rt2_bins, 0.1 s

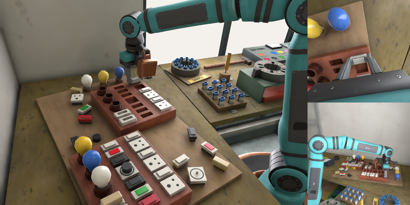R 578 -417 73, 0 0 -100, -95 -32 0, 47. Base. Camera 747 477 568, -23 -80 -56, -97 26 3

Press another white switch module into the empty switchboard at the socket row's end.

0 128 128 125 128 128 128 172 128 128 128
